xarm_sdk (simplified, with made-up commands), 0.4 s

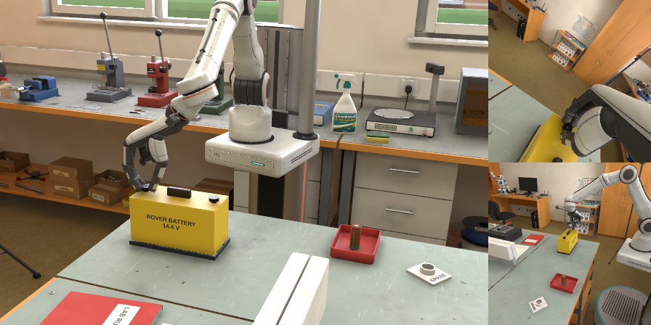R 644 35 156, 2 0 -100, 21 -98 0, 14, tips 22 50 175, 33 84 178, 8 87 177, -14 58 83, -30 58 75. Base. Camera 1650 928 686, -81 -48 -33, -52 85 2
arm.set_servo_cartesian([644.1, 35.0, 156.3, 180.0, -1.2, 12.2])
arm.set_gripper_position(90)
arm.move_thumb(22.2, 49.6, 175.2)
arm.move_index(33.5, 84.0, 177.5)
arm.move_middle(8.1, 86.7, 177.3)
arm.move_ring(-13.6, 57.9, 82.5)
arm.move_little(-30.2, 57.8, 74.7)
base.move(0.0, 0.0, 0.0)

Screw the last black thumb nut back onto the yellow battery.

arm.set_servo_cartesian([645.0, 34.1, 156.3, 180.0, -0.4, -35.1])
arm.set_gripper_position(0)
arm.move_thumb(23.2, 67.1, 169.2)
arm.move_index(31.4, 73.1, 173.6)
arm.move_middle(8.2, 76.1, 173.3)
arm.move_ring(-14.7, 60.0, 80.1)
arm.move_little(-30.7, 59.6, 72.2)
base.move(-0.1, 0.0, 0.0)
